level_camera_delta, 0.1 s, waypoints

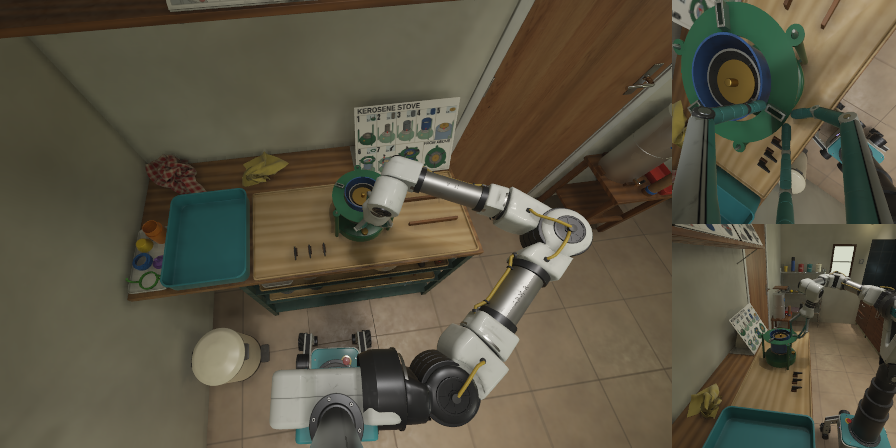R 105 848 431, -4 96 29, 11 29 -95, 35, tips 0 -37 199, 13 11 195, -12 11 195. Base. Camera 1043, 0 90 44, 100 0 0

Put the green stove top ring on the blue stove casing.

R490476498501500500506t500494501i502501501m497501501 B499500500
